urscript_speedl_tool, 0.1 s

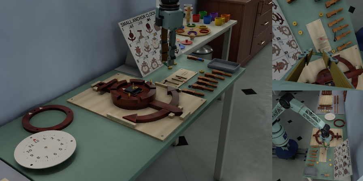R 142 545 1371, 0 100 2, 40 2 -92, 49. Base. Camera 657, -1 46 89, 100 1 0

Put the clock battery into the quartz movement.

speedl(in_tool([-0.204, 0.178, -0.034, 0.00, 0.02, 1.23]), a=5)
rq_move(199)
set_base([0.000, 0.000, 0.00])
